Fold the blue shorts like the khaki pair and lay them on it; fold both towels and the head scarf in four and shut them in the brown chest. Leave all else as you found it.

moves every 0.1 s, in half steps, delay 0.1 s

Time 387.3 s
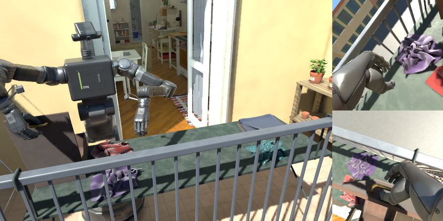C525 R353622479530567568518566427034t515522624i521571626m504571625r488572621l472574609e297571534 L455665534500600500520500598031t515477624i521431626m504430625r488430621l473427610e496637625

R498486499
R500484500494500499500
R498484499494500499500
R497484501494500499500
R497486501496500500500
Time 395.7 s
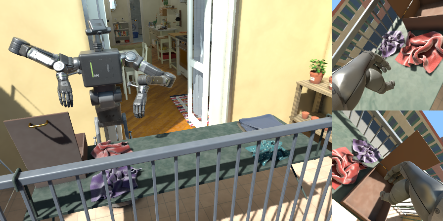C525 R345635575495599491540494408034t515522624i521571626m504571625r488572621l472574609e269558629 L449666590500600500530500596031t515477624i521431626m504430625r488430621l473427610e498637675

R385476470489528504500e437520560
R382482477492530503500e436532562
R385490485496528500500e437544563
R391502495497528496500e440554562
R403512503500524496500
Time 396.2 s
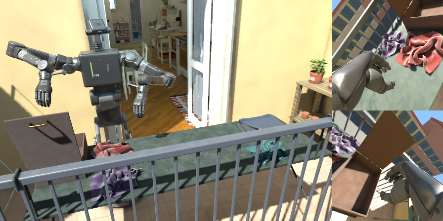C525 R317632570493599487517488402034t515522624i521571626m504571625r488572621l472574609e253568644 L448665590500600500530500596031t515477624i521431626m504430625r488430621l473427610e498637676

R418522508503522495500
R437536511504518493500
R461544512507512490500e468594524
R485550513510506489500e479596510
R508554511510500489500e488604496
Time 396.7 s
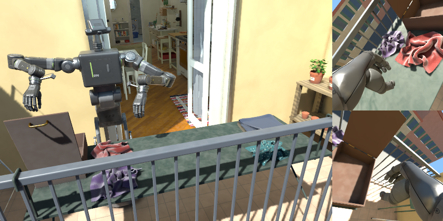C525 R303641572500600492503492400034t515522624i521571626m504571625r488572621l472574609e243590652 L448665590500600500529500596031t515477624i521431626m504430625r488430621l473427610e498637675

R530554511509494491500e496604485
R552548508509488491500e507598472
R566542506508482493500e520588461
R581534504507478495500e527582451
R587526505505476498500e535568444
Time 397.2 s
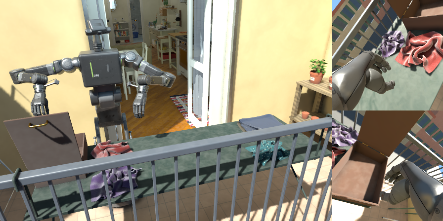C525 R316653574507600500514499401034t515522624i521571626m504571625r488572621l472574609e245613645 L448665590500600500529500596031t515477624i521431626m504430625r488430621l473427610e498637675

R589518506503476499500e537554443
R589510506502474501500e541542440
R585506509501474503500e543532441
R579500508497474505500e541522444
R569498510497476505500e540514451
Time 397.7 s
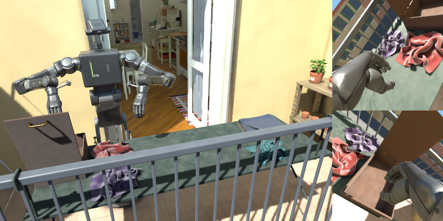C525 R337656576505600502535500406034t515522624i521571626m504571625r488572621l472574609e255624630 L448665590500600500529500596031t515477624i521431626m504430625r488430621l473427610e498637675

R558496509497480505500e534508459
R547494510497484505500e531504464
R537494507496486504500e522502473
R526496506498490504500e516502481
R513496504499494502500
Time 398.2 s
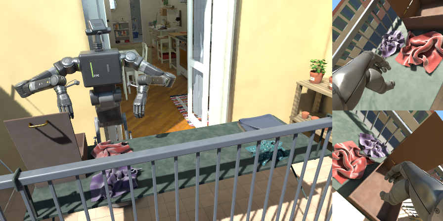C525 R348656577500600500548500412034t515522624i521571626m504571625r488572621l472574609e263625622 L449665590500600500529500596031t515477624i521431626m504430625r488430621l473427610e498637675

hold
R501498503
hold
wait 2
R514506507t500499500i500501500m500501500r500501500l500501500 L489506504t500502500i500497500m500498500r500497500l500498500
R531516513500496500500 L475514505
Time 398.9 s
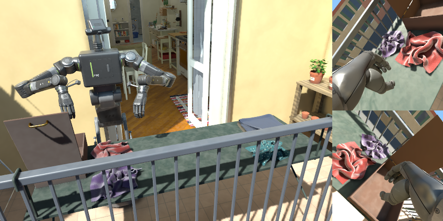C525 R350656578500600500549500413034t515522624i521571626m504571625r488572621l472574609e264625621 L448666590500600500529500596031t515477624i521430626m504430625r488430621l473427610e498637675

R554532522500494500500 L457528510
R566542529500492500500 L450536511500498500500
R571552533500492500500 L445544513
R567556531498492499500 L445548513500498500500
R561564530498492499500 L445554513500498500500
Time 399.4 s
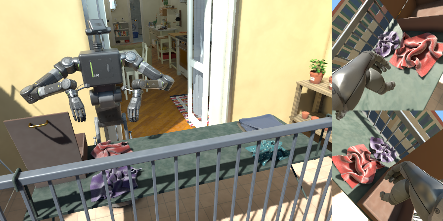C525 R365667584500600500554500416036t515521624i521572626m504572625r488573621l472574609e275635616 L436675592500600500528500596035t514478624i521428626m504428625r488427621l473426610e493644673

R553570529498490499500 L447556512
R543578526500490500500e529540505 L450562511
R533584523500492500500e519538512 L454568511
R523588521500494500500 L459572511
R518590518500494500500 L464570509
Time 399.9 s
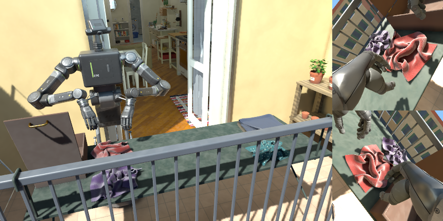C525 R375687590500600500560500420036t515521624i521572626m504572625r488573621l472574609e282646618 L424691594500600500528500596035t514478624i521428626m504428625r488427621l473426610e486654673

R513590513 L469570509
R512588513498496499500 L474568507
R506574510498496499500 L481556506
R503554508 L487540503
R501528503 L495522502
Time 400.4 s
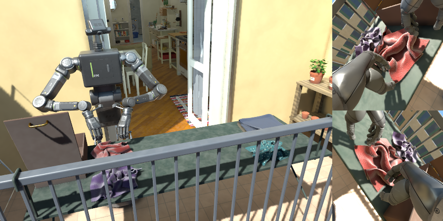C525 R378706593500600500563500422036t515521624i521572626m504572625r488573621l472574609e284654624 L418707596500600500528500596035t514478624i521428626m504428625r488427621l473426610e480661676

R499510502
hold
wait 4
L502498501
hold
hold
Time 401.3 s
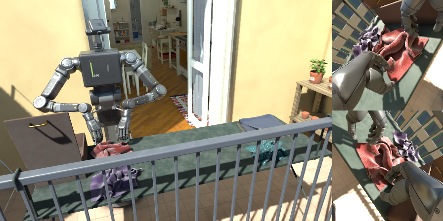C525 R378708593500600499563500422036t515521624i521572626m504572625r488573621l472574609e284655624 L418708596500600500528500596035t514478624i521428626m504428625r488427621l473426610e480661676

hold
R500502500 L500502500
R500506500 L500506500
R502510501 L499510502
R501510503 L499510502
R499510502 L499510502
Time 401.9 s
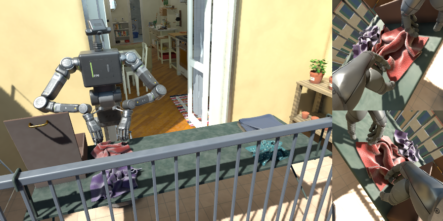C525 R378710593500600500563500422036t515521624i521572626m504572625r488573621l472574609e284655625 L418710596500600500528500596035t514478624i521428626m504428625r488427621l473426610e479662677

R499510502 L500510500
R500512500e501498498 L499510502
R500512500 L500510500
R500510500 L500510500
R499510502 L498510499
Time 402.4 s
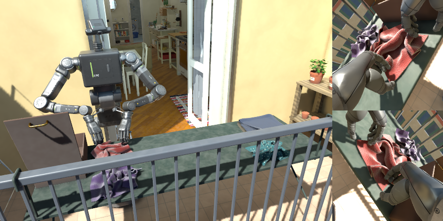C525 R378713593500600499563500422036t515521624i521572626m504572625r488573621l472574609e284655625 L418713596500600500528500596035t514478624i521428626m504428625r488427621l473426610e479662677

R499510502 L497510501
R500510500 L497510501
R503510499 L500510500
R503510499 L500510500
R503510499 L500510500
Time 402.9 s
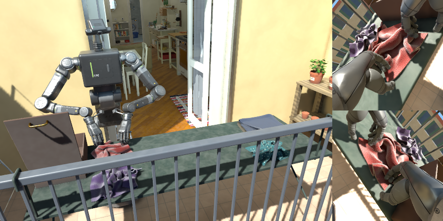C525 R378716593500600499563500422036t515521624i521572626m504572625r488573621l472574609e285656626 L418715595500600500528500596035t514478624i521428626m504428625r488427621l473426610e478663677

R504508497 L498508499
R505504494 L497504496
R507502490 L498502495
R507500490 L498502495
R507500490 L500502496
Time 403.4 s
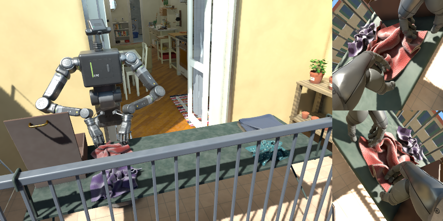C525 R379717591500600500563500422036t515521624i521572626m504572625r488573621l472574609e287657625 L418717594500600500528500596035t514478624i521428626m504428625r488427621l473426610e477664677

R509500491 L499500497
L499498497
R504498497
hold
hold
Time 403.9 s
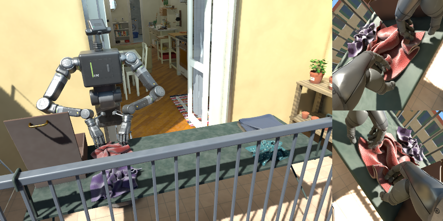C525 R380717589500600499563500422036t515521624i521572626m504572625r488573621l472574609e288657625 L418717594500600500528500596035t514478624i521428626m504428625r488427621l473426610e476664676

hold
R499500502
R499502502 L500502500
R499504502 L500504500
R500504500 L499506502
R500504500 L499504502
L499506502
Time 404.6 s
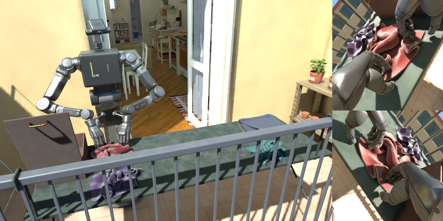C525 R380718589500600499563499422036t515521624i521572626m504572625r488573621l472574609e288658625 L418718594500600500528500596035t514478624i521428626m504428625r488427621l473426610e476664677

R499502502 L500504500
R499502502 L500506500
R499504502i500500499
L501506503
L501504503500498500500i501500500
